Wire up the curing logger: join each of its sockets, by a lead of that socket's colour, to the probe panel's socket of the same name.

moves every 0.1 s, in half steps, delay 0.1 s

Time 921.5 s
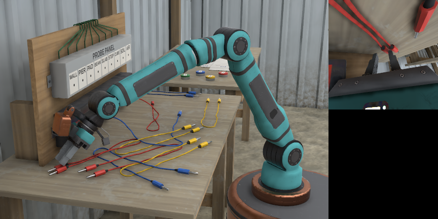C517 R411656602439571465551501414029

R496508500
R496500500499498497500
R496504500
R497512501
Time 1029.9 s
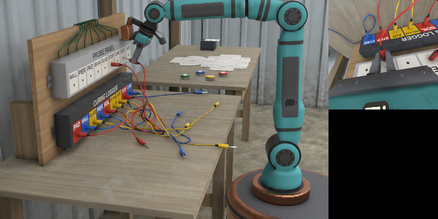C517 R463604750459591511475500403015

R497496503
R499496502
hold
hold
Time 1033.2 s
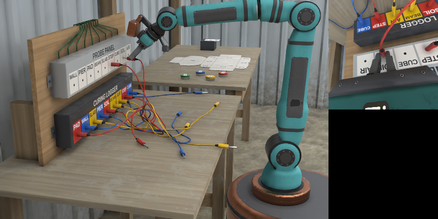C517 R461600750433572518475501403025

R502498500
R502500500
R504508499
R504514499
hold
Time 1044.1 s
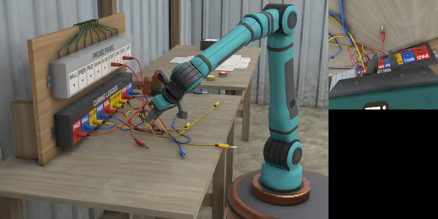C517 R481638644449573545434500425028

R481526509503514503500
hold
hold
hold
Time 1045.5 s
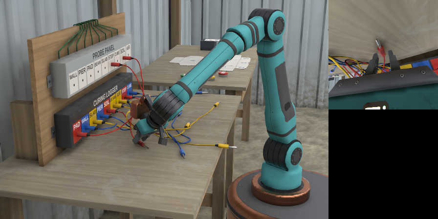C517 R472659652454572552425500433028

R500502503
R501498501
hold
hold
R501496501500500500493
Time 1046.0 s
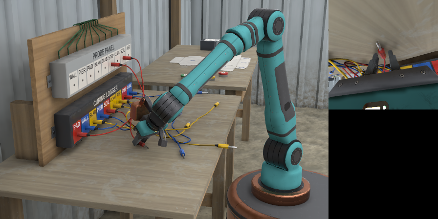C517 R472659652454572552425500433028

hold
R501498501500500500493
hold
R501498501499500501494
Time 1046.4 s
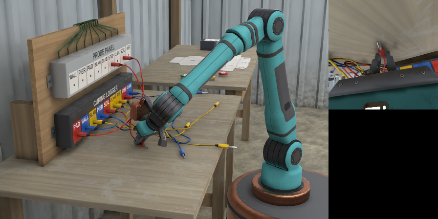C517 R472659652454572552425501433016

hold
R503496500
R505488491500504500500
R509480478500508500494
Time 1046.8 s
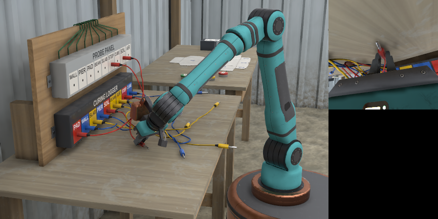C517 R472659652454572552425500434015

R514476457500522500504
R521476439500534500500
R526482423500552500500
R528490417501562498500
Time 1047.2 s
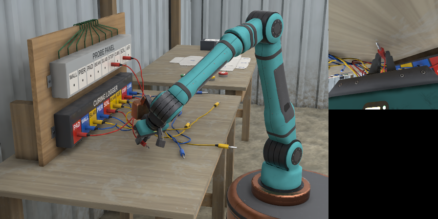C517 R475655642464572559414500448015

R531500414501568498500
R530508413501566498500
R528514425500552500500
R521518439500536500500
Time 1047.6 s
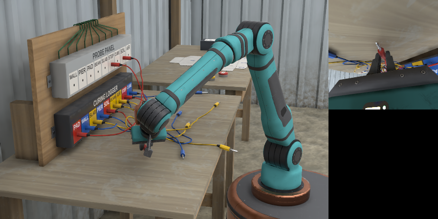C517 R480656626489572569401500485015

R516516462500520500500
R508512479
R505504492
hold
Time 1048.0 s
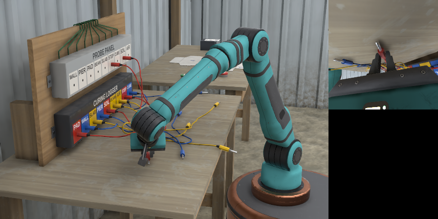C517 R482659621495572570400500494015

hold
hold
R502498500500500500529
hold
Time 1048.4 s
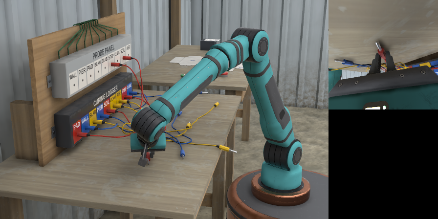C517 R482659621495572569400500494025

hold
hold
R502494502500498500500
R500476504500486500500
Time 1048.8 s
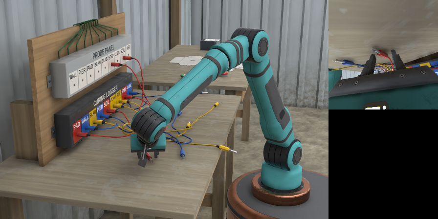C517 R482659621496572570400500494044

R500456506500470500500
R499438508500444500500
R499436510500422500500
R497446512500402502500
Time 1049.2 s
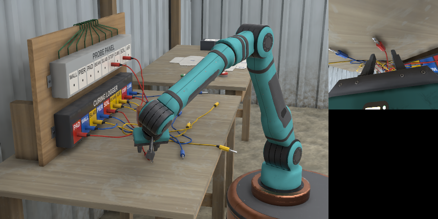C517 R482651621476572566406501466044

R497456514499394502500
R498464512497390501500
R498470512498388499500
R498472513499388501500
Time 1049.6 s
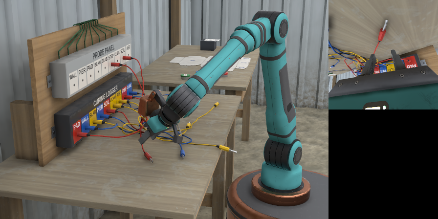C517 R481644624442572538446501416044

R500474512498390501500
R500476511498400501500
R500478510498412500500
R501482508498424500500
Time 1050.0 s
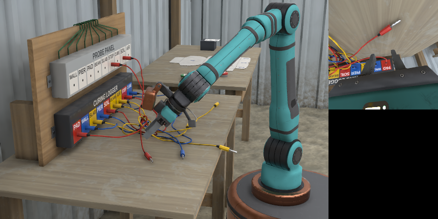C517 R480641625431572497506501400044

R502484508498434500500
R503486507498442500500
R502486507498448501500
R502486507497452501500
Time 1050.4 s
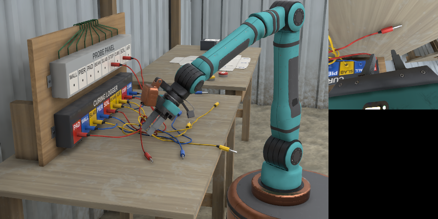C517 R481639626437572471542500409044

R501488507497456501500
R501486507500456500500
R503488507500456500500
R502486507500452500500
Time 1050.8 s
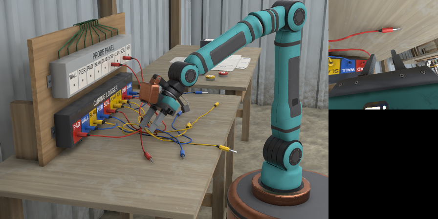C517 R480637627446572457562500422044

R505486507500450500500
R504484507500440500500
R504482507498432501500
R503482508497424500500
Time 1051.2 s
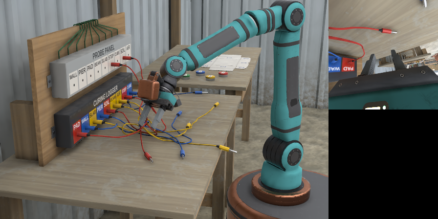C517 R481635628466572440587500450044

R505484509497420499500
R504484509500422500500
R505488509500434500500
R505490505500452500500
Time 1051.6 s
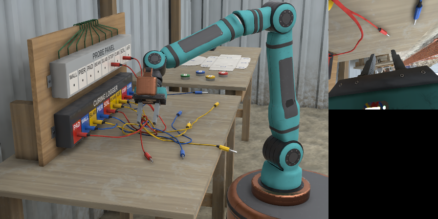C517 R481632630495572431600501494044

R504494504500474498500
R504496502500488498500
hold
hold
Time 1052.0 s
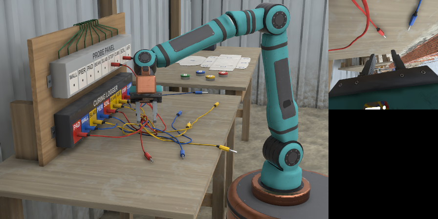C517 R482632630505572431600500506044

R502502500
R503522492500504500500
R501546480500508500500
R502578466500512500500
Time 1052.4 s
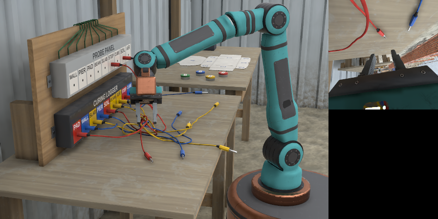C517 R482636628503572431600500504044

R502600458500514502500
R503606460500514502500
R504594468500510502500
R504568480500506500500
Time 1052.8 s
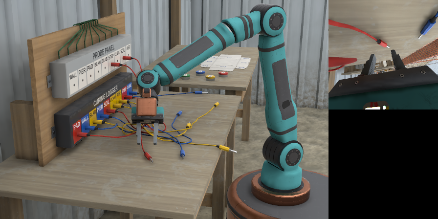C517 R482654621497572431600500496044

R504546488500504500500
R502524494
R502508500
hold
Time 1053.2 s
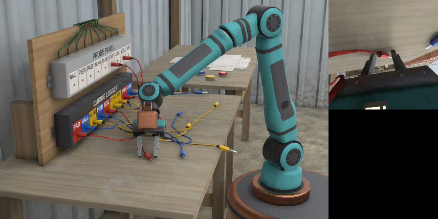C517 R482660619496572431600500495044

hold
R502500502500500500463
hold
hold
hold
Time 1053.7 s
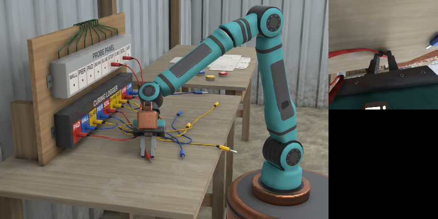C517 R482660619496572431600500495015

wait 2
R500486502500504500500
R498466506500510500500
R489432517498526500500
R477400536498548502500
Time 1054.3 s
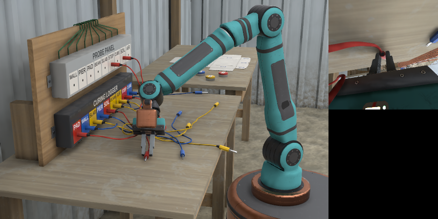C517 R481656620492572431599500489015

R464386554498568502500
R458388565498578502500
R455400571497580503500
R455414566497576503500
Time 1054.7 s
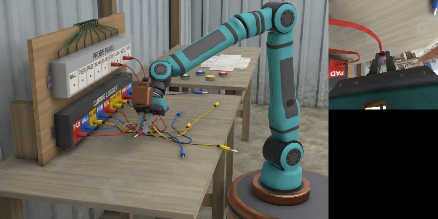C517 R475639629468571438588500453015

R458424563498570504500
R461432558500564503500
R463434557500562503500
R466434555500562503500
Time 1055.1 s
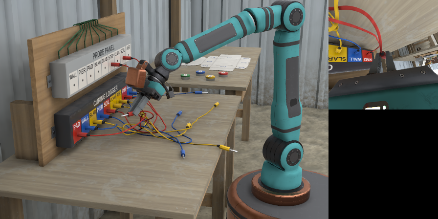C517 R467625641442570458558499419015

R465432556499562504500
R461430559500564504500
R456424568500570504500
R450422571501576503500
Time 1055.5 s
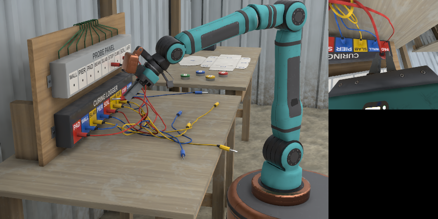C517 R460613651430569483523499403015

R438422572501576504500
R428434566502570504500
R432456552502552504500
R447474534502534502500
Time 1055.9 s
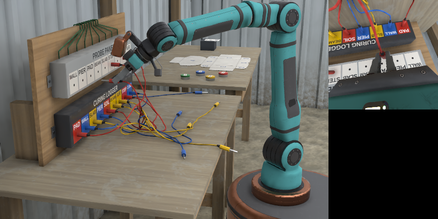C517 R448602662428568513482499402015

R471488518
R488494509
R497496505
hold
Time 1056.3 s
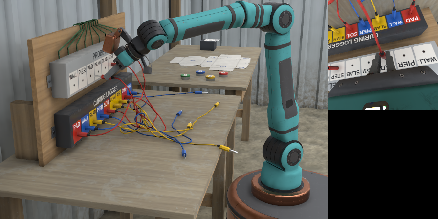C517 R444601664428567519475500403015

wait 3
R499496502500500498500
R495496503499498496500
R491496504499498494500
R491498504
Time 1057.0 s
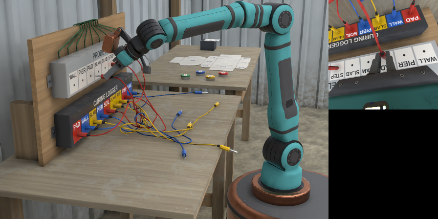C517 R443600664429568518476500403015

R491498504
R491498504
R489496507
R489496507
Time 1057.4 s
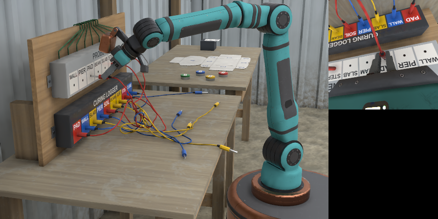C517 R441601665430569518476500403015

R491496506
R491496504
R491496504
R489496505
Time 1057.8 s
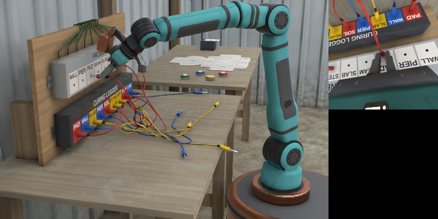C517 R439600665430569518476500403015

R489496505
R489496505
R487498505
R485498506
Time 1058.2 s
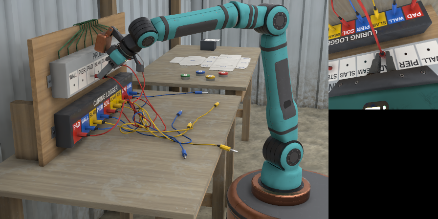C517 R438600666431570518475500403015

R485498506
R485498506
R483500506
R481500507
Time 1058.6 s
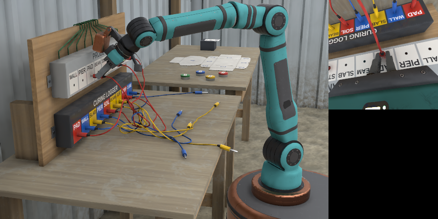C517 R436600666431570518475500403015

R479500507
R477500508
R477500508
R477500508
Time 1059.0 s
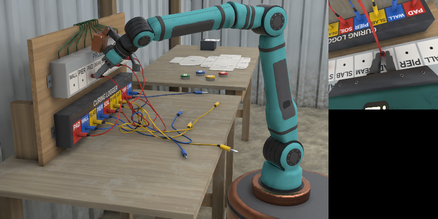C517 R434600667431570518475500403015

R479500507
R502498501500500502500
hold
hold
